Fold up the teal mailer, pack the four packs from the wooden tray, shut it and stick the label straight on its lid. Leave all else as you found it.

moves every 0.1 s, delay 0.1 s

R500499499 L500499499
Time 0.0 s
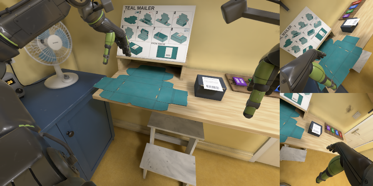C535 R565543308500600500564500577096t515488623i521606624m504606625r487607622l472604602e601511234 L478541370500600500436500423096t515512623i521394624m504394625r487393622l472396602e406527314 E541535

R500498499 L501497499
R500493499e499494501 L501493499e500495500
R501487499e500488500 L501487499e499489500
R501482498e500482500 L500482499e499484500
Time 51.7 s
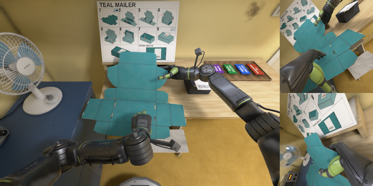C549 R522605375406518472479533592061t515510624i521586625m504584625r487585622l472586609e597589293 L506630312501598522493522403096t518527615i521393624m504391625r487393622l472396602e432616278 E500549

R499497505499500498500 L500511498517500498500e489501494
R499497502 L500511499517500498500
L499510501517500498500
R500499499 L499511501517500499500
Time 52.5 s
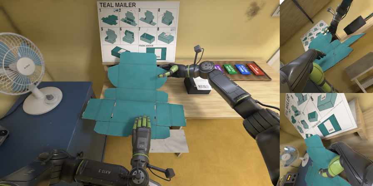C549 R523604377406519472479534592061t515510624i521586625m504584625r487585622l472586609e595588295 L506639316504573568495568427096t518527615i521393624m504391625r487393622l472396602e427619271 E500549

L503502511503498500500
L504500512500497500500
L503499512500496500500
L502499511500496500500
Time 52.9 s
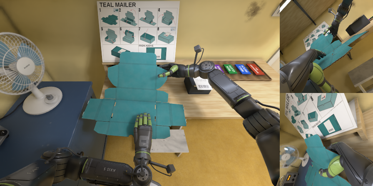C549 R523604377406519472479534592061t515510624i521586625m504584625r487585622l472586609e595587295 L508641321502569572498572431096t518527615i521393624m504391625r487393622l472396602e429619272 E500549

L502499509t501499501
L501500507500498500500t502499501
Ri499500500 L500500504t503498501
L500499501
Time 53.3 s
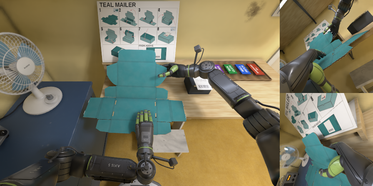C549 R523604377406519472479534592061t515510624i521586625m504584625r487585622l472586609e595587295 L509641325499569572500572431096t520526616i521393624m504391625r487393622l472396602e432619273 E500549

Lt500498500
Ri500499500 Lt499498500
hold
Lt501498500
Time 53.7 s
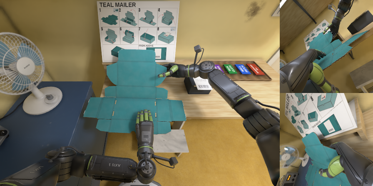C549 R523604377406519472479534592061t515510624i521587625m504584625r487585622l472586609e595587295 L509641325499569572500572431096t520524616i521393624m504391625r487393622l472396602e433619273 E500549

Lt502499500
R499499498 L499500499t503499500
R499500494501501501500 L498502499t504499500
R500501490502501502500i501498500 L497503499500501500500t504499500
R500502487502501503500i500499500 L497504498500502500500t504500499
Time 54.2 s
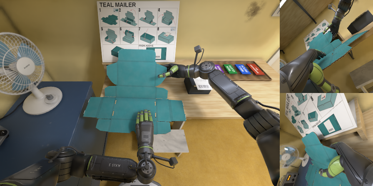C549 R523604376406519472480534592061t515510624i521587625m504584625r487585622l472586609e596588294 L509641325499569572500572431096t524522616i521393624m504391625r487393622l472396602e433619273 E500549

R500502487502502503500 L497504498500503499500t503500499
R501502487502502503500e509505489 L497505499
R501501487502500503500 L497504499500502500500t501499500
R500498485505496498500 L498503499
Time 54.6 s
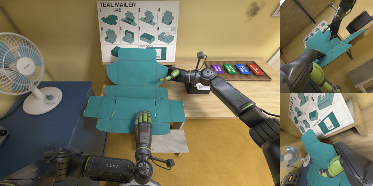C549 R523606371404515475481530593061t515510624i521586625m504584625r487585622l472586609e600591288 L508644325502569572499572431096t528522615i521393624m504391625r487393622l472396602e430619273 E500549

R500494483509492493500
R500493481511490490500
R499494480511489490500
R499496480511489491500
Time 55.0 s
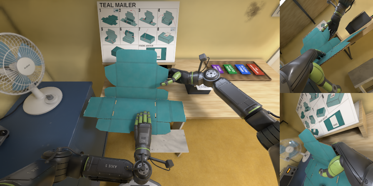C549 R524605364409526468473521594061t515510624i521587625m504584625r487585622l472586609e604590286 L508644325502569572497572431096t528521616i521392623m504390625r487393621l472396602e429619273 E500549

R499498481512490491500
R500499481512491490500
R499500481512491490500
R499500482511490490500i501498501
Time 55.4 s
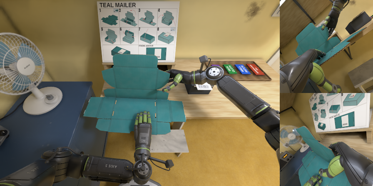C549 R525605356419545462461509592061t515510624i521587625m504584625r487585622l472586609e608588284 L508644325502569572497572431096t528521616i521392623m504390625r487393621l472396602e429619273 E500549

R499500483511490490500
R499501484512491489500
R498502483512491489500i500497500
R498503483511491490500
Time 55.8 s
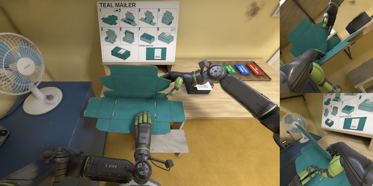C549 R526606349433563461449499586061t515510624i522587626m504584625r487585622l472586609e610585283 L508644325502569572497572431096t528521616i521392623m504390625r487393621l472396602e429619273 E500549

R499505483511490490500e506492498
R499507484511490491500i499498499
R499509485511490491500
R498512486511490490500
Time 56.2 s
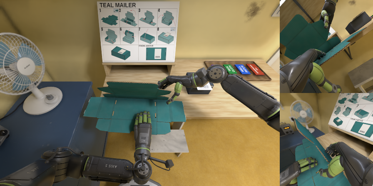C549 R526609342449579465437493577061t515510624i522586626m504584625r487585622l472586609e613582282 L508644325502569572497572431096t528521616i521392623m504390625r487393621l472396602e430619273 E500549

R498513487512491490500i499498500
R498515490512491490500
R499517492512492490500
R498516494512493490500
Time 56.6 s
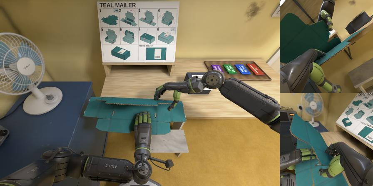C549 R527616337466591475425490566060t515510624i521585625m504584625r487585622l472586609e614582281 L508644325502569572497572431096t528521616i521392623m504390625r487393621l472396602e429619273 E500549

R498516495511494490500i500499501
R498511497507496493500
hold
Rm500500501
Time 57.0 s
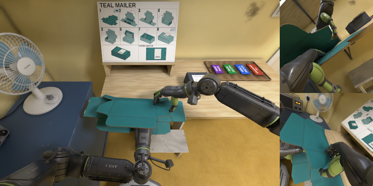C549 R527621337478597488419489557061t515510624i521586625m504584625r487585622l472586609e614582281 L508644326502569572497572431096t528521616i521392623m504390625r487393621l472396602e429619274 E500549

hold
hold
R499509497m500501501
R499513496 L499502500
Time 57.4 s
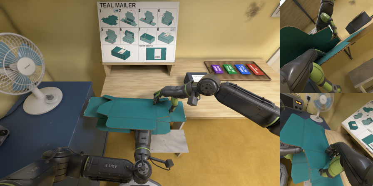C549 R527621337478597489419488557060t515510624i521585626m504584625r487585622l472586609e614582281 L508644326502569572497572431096t528521616i521392623m504390625r487393621l472396602e429619274 E500549

R500516495
R500517495i499500500m500502502
L499502500
hold
